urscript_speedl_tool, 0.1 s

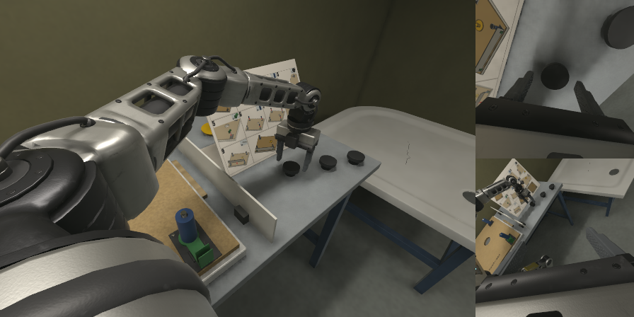R 362 96 -119, 0 58 81, 96 22 -16, 110. L 168 424 526, 0 100 0, 80 0 -60, 76. Base. Head 50 38. Camera 1233, 0 62 79, 100 0 0

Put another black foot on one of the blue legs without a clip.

speedl(in_tool([0.000, 0.000, 0.000, 0.00, 0.00, 0.00]), a=5) # right
rq_move(0) # right
speedl(in_tool([0.000, 0.000, 0.079, 0.00, 0.00, 0.00]), a=5) # left
rq_move(78) # left
set_base([0.000, 0.000, 0.00])
set_head([0.00, 0.00])
